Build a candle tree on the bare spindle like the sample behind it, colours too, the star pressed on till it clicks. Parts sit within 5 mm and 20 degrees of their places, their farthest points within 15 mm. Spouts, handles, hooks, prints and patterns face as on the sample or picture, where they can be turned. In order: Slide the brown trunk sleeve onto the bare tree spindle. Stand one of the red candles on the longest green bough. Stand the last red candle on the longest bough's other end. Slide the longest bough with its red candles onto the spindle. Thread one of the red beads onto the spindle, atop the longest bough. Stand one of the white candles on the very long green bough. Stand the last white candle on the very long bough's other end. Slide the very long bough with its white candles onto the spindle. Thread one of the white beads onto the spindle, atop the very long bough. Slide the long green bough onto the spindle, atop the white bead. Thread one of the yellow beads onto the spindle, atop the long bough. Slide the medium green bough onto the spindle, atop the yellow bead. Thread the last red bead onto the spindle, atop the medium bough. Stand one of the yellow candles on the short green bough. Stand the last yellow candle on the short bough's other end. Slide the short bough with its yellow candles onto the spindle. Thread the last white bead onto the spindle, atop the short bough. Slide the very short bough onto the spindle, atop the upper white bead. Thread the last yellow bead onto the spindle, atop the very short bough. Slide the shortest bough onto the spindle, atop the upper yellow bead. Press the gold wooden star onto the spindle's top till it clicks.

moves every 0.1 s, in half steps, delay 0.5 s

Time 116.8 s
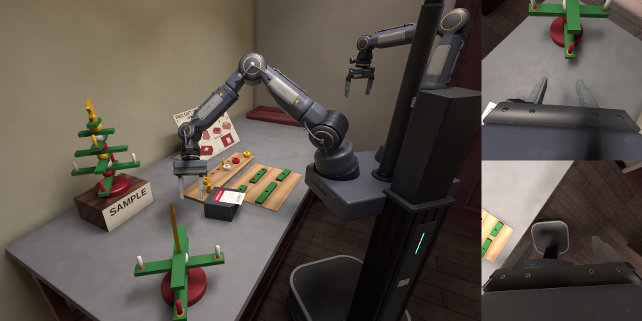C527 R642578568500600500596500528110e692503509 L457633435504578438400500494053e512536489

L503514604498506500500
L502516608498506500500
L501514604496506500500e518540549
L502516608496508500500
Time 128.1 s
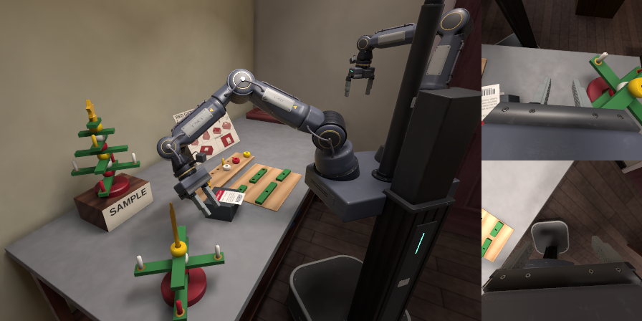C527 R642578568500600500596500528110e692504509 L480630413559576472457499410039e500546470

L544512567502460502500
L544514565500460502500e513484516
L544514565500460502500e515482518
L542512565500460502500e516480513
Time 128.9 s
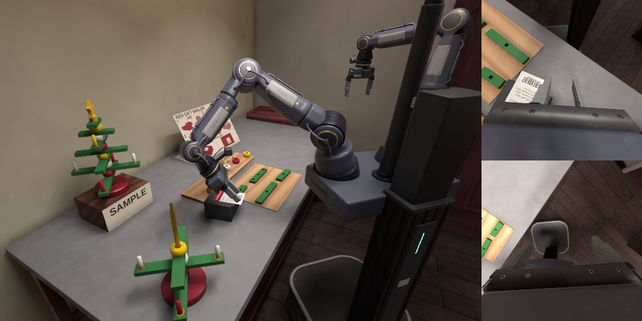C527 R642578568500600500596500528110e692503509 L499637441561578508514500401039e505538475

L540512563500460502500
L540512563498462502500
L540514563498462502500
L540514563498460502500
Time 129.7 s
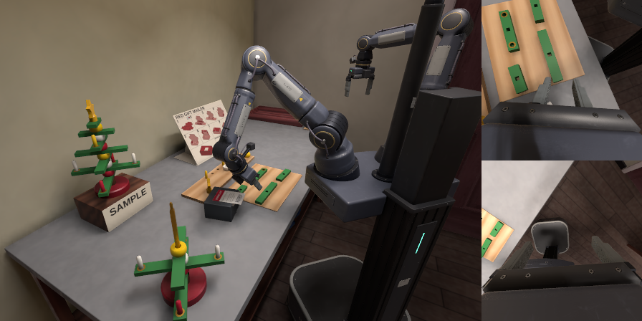C527 R642578568500600500596500528110e692504509 L516643468544581539566500425039e513529478

L512538514
L504524500
L500508498
hold
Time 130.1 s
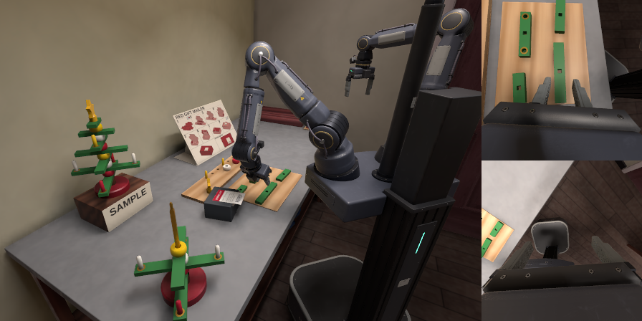C527 R642578568500600500596500528110e692504509 L524648481531582549584500446039e515527480

hold
L500518500
L500536502500498500500
L500544502
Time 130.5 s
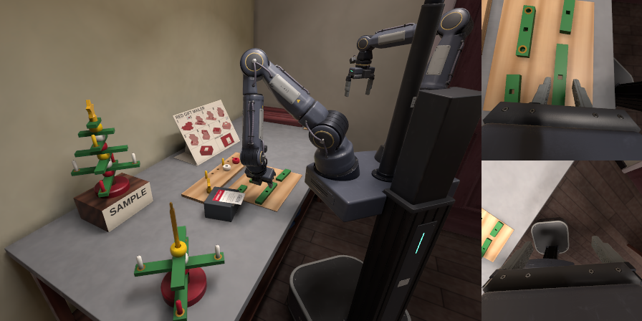C527 R642578568500600500596500528110e692503509 L525653483528582550587500450039e511532481

L500540500
L500536498
L500532498
L502518498
hold
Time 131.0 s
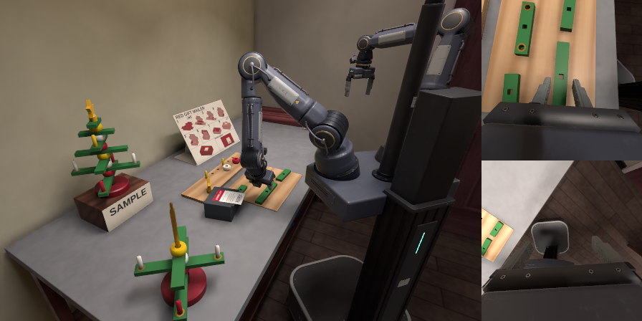C527 R642578568500600500596500528110e692503509 L525658484528582550587500451039e507538483

L502498500
L502498500500500500461
hold
hold
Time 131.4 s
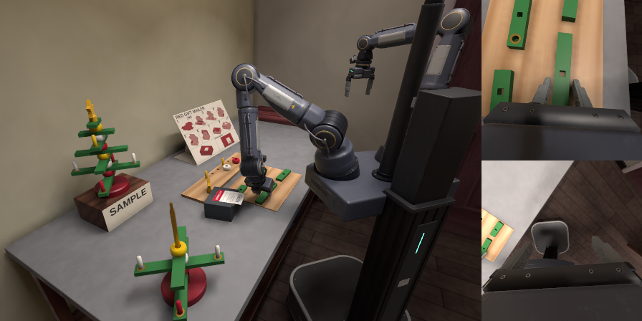C527 R642578568500600500596500528110e692503509 L525665484528582550587500451039e503545483

hold
hold
hold
hold
hold
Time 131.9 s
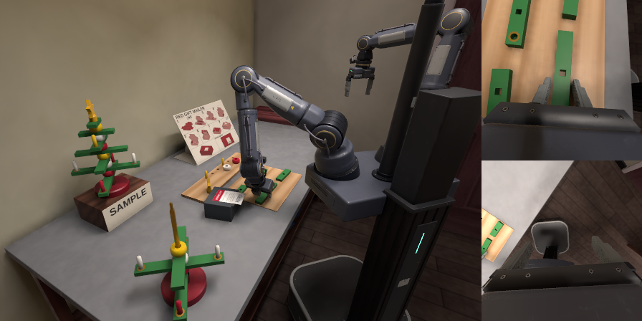C527 R642578568500600500596500528110e692503509 L525665484528582550587500451038e504545483

L502480498
L502458494
L495436482500490500500
L485428468502480500500
L475432457502470500500
L470446449500464500500
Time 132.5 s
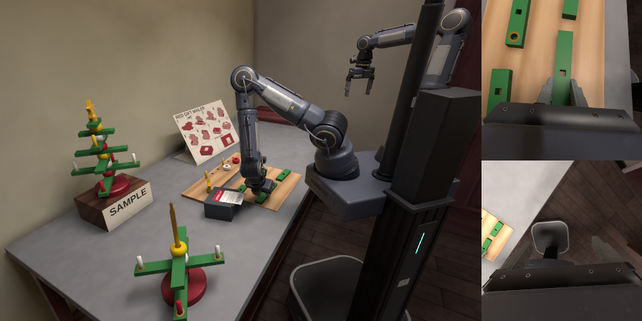C527 R642578568500600500596500528110e692503509 L525665484528582550587500451029e504544483

L466452443500460500500e521466465
L466452443500462500500
L466452445500462500500
L466452445500462500500
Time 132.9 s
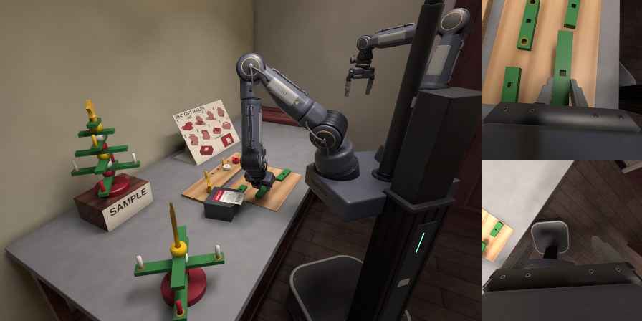C527 R642578568500600500596500528110e692503509 L522652479523582553591500459029e511530476

L466454443500462500500
L464452441500460500500
L466452443500462500500
L466452443500462500500
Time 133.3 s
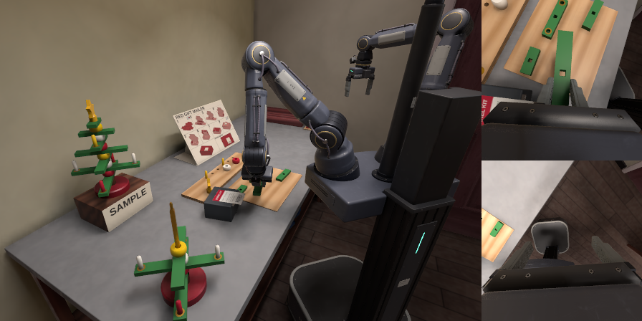C527 R642578568500600500596500528110e692504509 L515642468508582557599500486029e516523469

L466452441500462502500
L466454441500462502500
L466454439500460500500
L466454439500460500500
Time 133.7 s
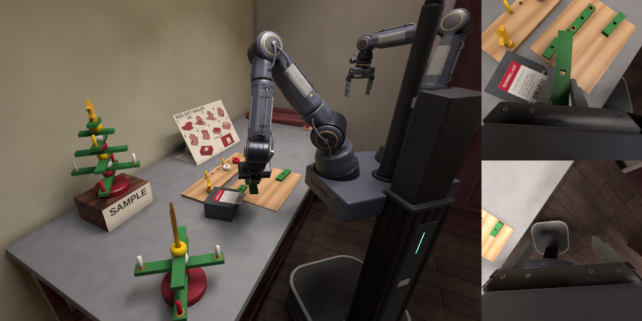C527 R642578568500600500596500528110e692504509 L507632456492582556599500515029e522517463

L466454439500460500500
L466456437500462502500e518488493
L466460437500462502500e512492496
L464460435500460500500
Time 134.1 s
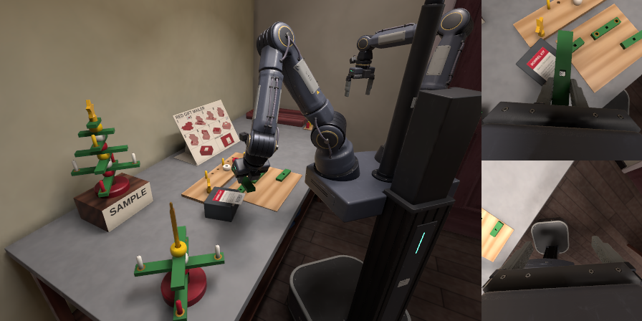C527 R642578568500600500596500528110e692504509 L500623444476582552591500541029e529512459

L466460437500462500500
L466460435500462500500
L466462433500462502500
L466466433500462502500
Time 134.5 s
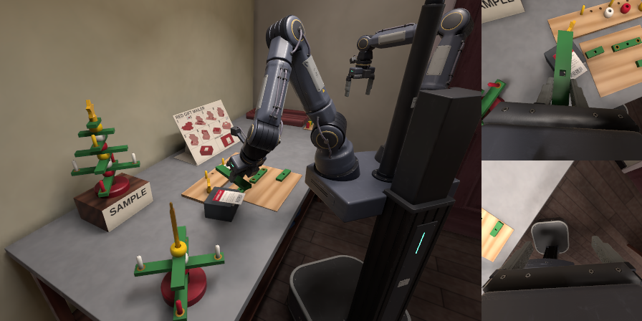C527 R642578568500600500596500528110e692503509 L492613432462582543576500565029e533509457

L466466431500460500500
L466468431500460500500
L466468431500462500500
L466468429498462500500
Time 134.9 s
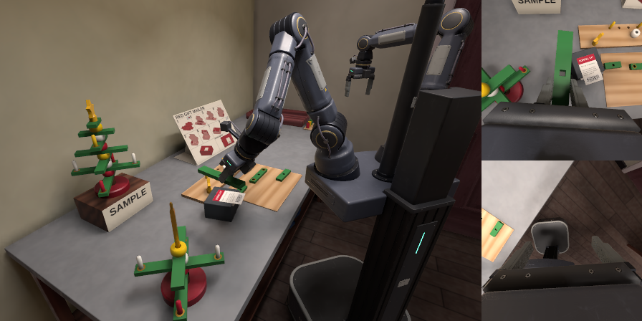C527 R642578568500600500596500528110e692503509 L485605418452582531554500584029e535508456

L466468429498462502500
L468470431500462502500
L468472431500462500500e458532505
L470474435500464500500e460532503
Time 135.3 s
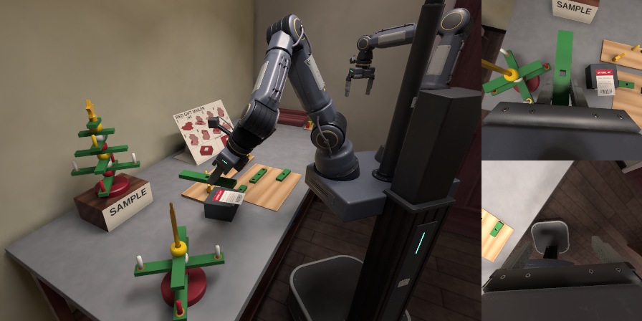C527 R642578568500600500596500528110e692503509 L477598404445582517528499596029e531510457

L476480449498472502500e470524501
L487486466498482502500
L495492484500490500500
hold
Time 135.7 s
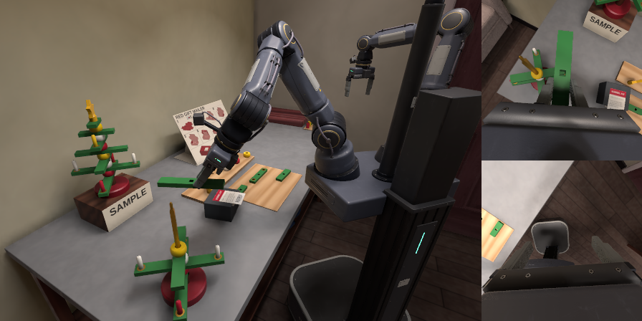C527 R642578568500600500596500528110e692503509 L469592390443582501501499600029e523515458

L502498498
hold
L502498496
L497500484
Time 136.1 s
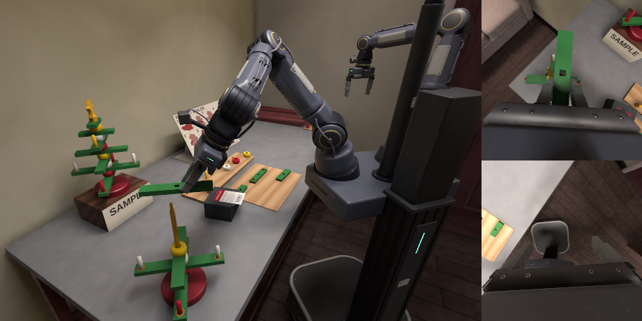C527 R642578568500600500596500528110e692503509 L464589381444582490483500599029e519519458

L495504470
L495512464
L495520470
L497526484
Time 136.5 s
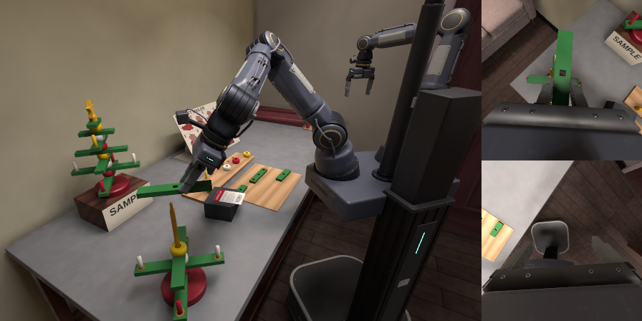C527 R642578568500600500596500528110e692503509 L464589380444582490482500598029e518520458

L502530496
L502534500
L502540500
L502556500
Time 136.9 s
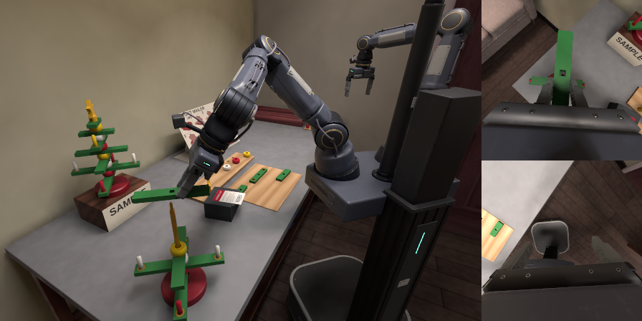C527 R642578568500600500596500528110e692503509 L463591374444582490483500598029e514524453

L504580500e472538491
L500614498e458558489
L502600498e465552485
L504578500e474542487
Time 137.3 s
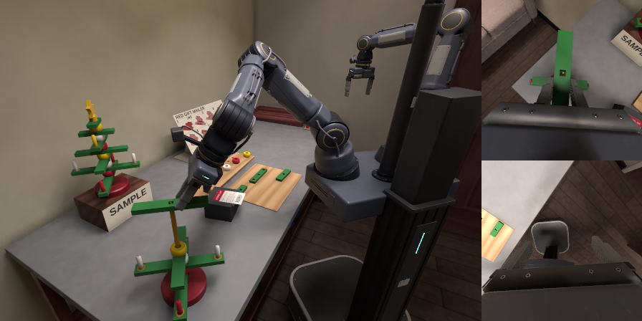C527 R642578568500600500596500528110e692503509 L462598373444582490483500598029e511527452

L504562500
L502540498
L502526498500500500510
L502510500
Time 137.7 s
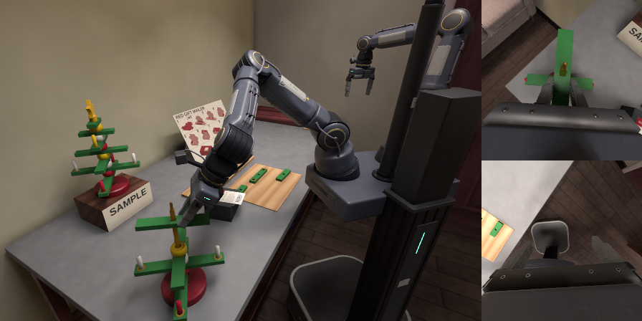C527 R642578568500600500596500528110e692504509 L462614373444582491483500599029e505536449

hold
hold
hold
hold
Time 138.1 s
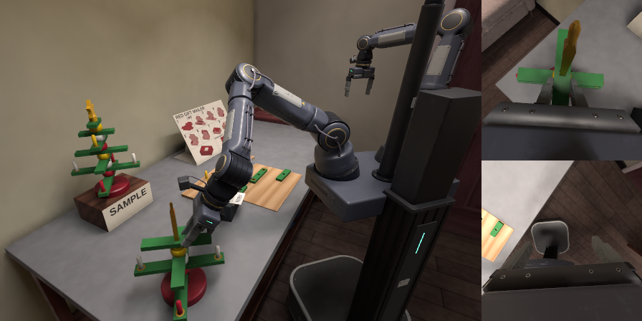C527 R642578568500600500596500528110e692504509 L462626373444582490483500598029e502541447

hold
hold
L516482501
L530466505500500500513
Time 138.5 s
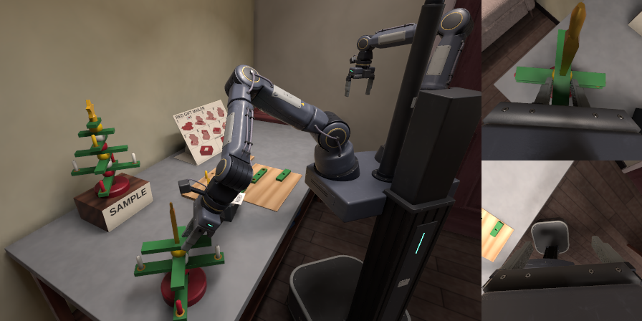C527 R642578568500600500596500528110e692504509 L462627373444582490483500598039e502541447

L541456515500502502500
L541458529500506502500
L532474559500518500500
L521494589500528502500e527460533
L514510612500534502500e527464537
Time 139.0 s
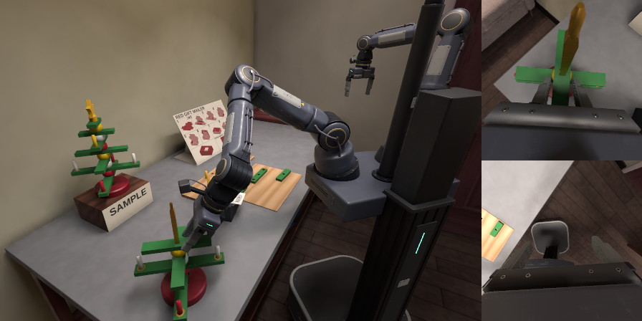C527 R642578568500600500596500528110e692504509 L464625374444582490482500598039e504538448

L510516618500536502500e529466533
L510516620500538502500e531466529
L512516620502538502500e529468527
L512516618502536502500e529472523
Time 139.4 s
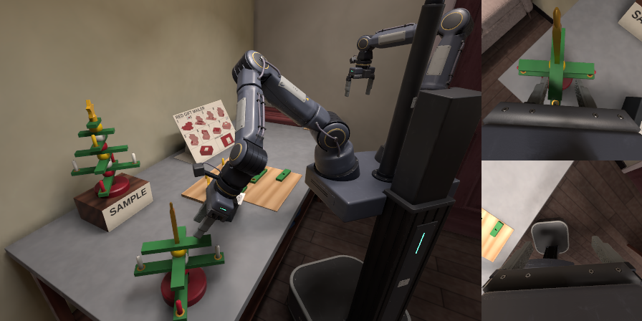C527 R642578568500600500596500528110e692504509 L471618383443582495491500600052e510528453

L510516622502538502500e529476521
L510516618502536502500e527480519
L512516618502536502500e523482519
L514516620502538502500
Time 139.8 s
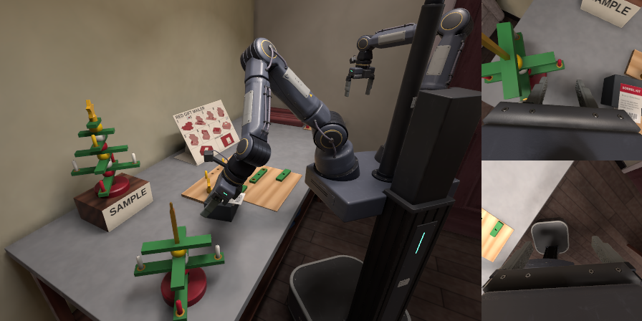C527 R642578568500600500596500528110e692503509 L474622407441581510517501599052e516521460

L514516618502538502500
L514516618502536502500
L512516620502538502500
L514516620502538502500
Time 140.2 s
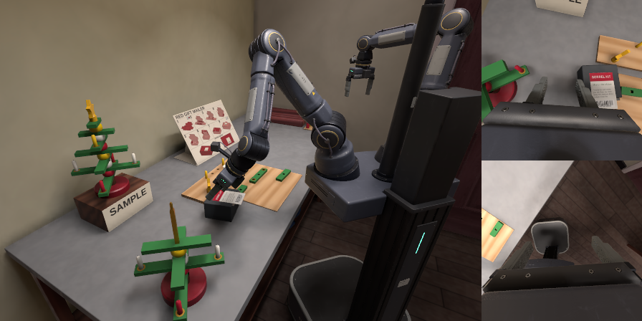C527 R642578568500600500596500528110e692504509 L476625432445580525542500591052e522517464

L514516618502538502500
L514514618504536502500e497510538
L514514618504536502500e495514544
L516516618504536502500
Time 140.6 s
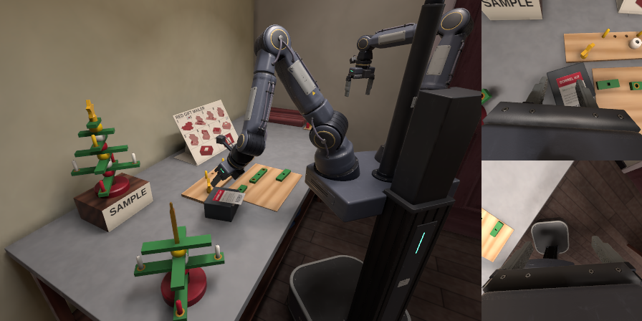C527 R642578568500600500596500528110e692503509 L479629458453579540565500576052e525515468

L516516616502536502500
L516516616502538502500
L516514618504538500500
L516514612504536500500
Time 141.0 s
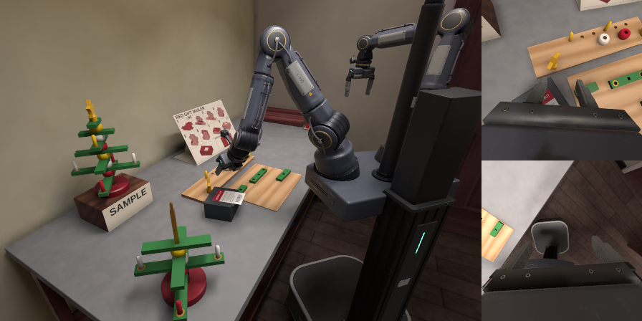C527 R642578568500600500596500528110e692503509 L482633483465577553583500556052e525516476

L516516616504538500500
L516516614502536502500e500532556
L516514612502536502500e502534558
L518514611504536500500e502538556
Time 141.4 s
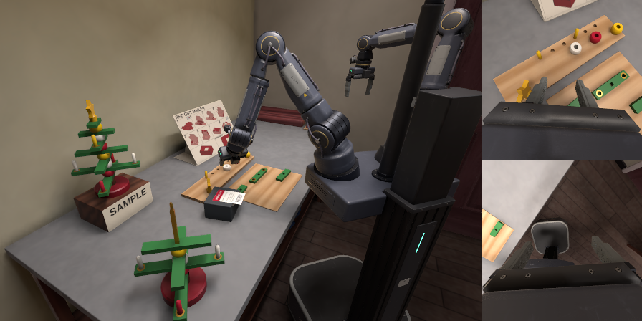C527 R642578568500600500596500528110e692503509 L485636507479576561595500532052e524520485

L516516610504536500500e498544554
L516522608502536500500e498550556
L513526594502530500500e496554552
L510534560502520500500
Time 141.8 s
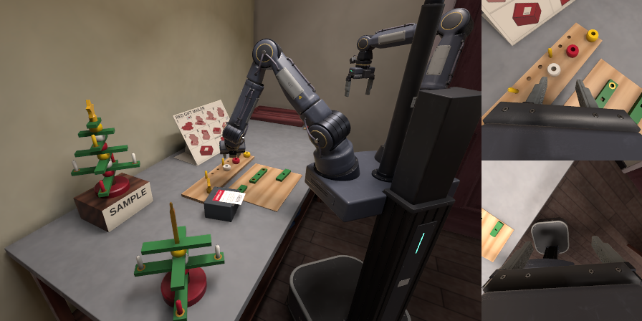C527 R642578568500600500596500528110e692503509 L488640532496575566600500505052e524527496

L505536526
L502522504502502500500
hold
hold
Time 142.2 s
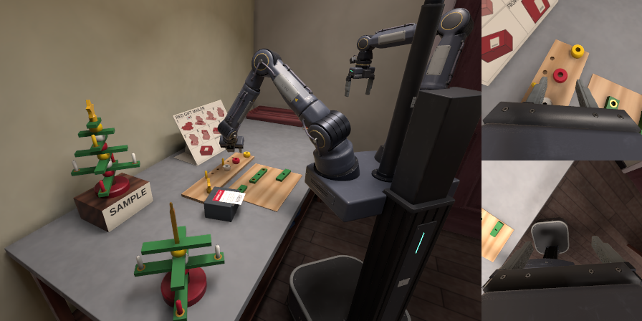C527 R642578568500600500596500528110e692503509 L491645555514574566598500479052e524537508

hold
L500516498
L498536498
L498544498
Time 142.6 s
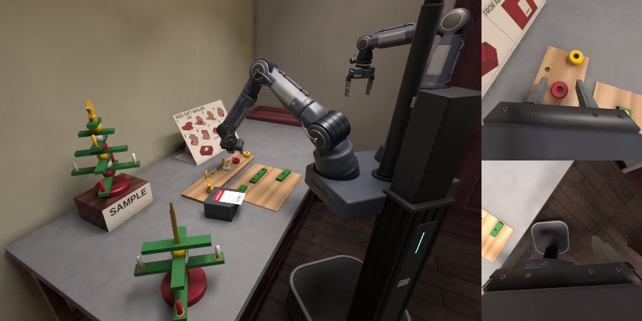C527 R642578568500600500596500528110e692503509 L492651561519573565596500473052e522542510

L500540500
L500536500
L502530498
L502518498
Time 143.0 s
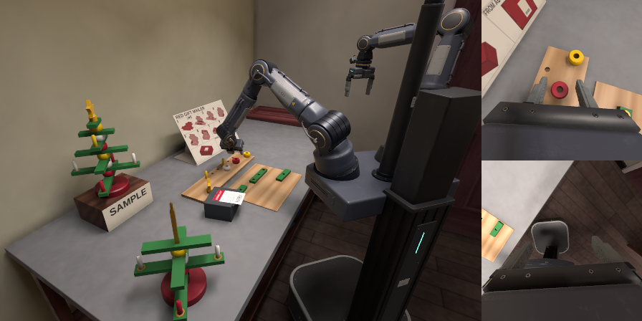C527 R642578568500600500596500528110e692503509 L492653561519573566596500473052e521545511

L500504498
hold
L502498498500500500460
L502498498500500500460
